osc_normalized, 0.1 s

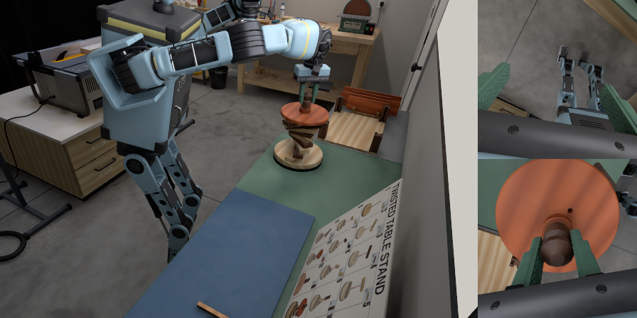R 549 -21 253, 0 0 -100, -97 -25 0, 33. L 305 238 351, 1 0 -100, 0 -100 0, 110. Base. Camera 422 -1058 687, -9 82 -57, 99 13 3

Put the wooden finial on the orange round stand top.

[0.000, 0.000, 0.000, 0.001, 0.000, -0.185, 1.00, 0.000, 0.000, 0.000, 0.000, 0.000, 0.000, -1.00, 0.000, 0.000, 0.000]
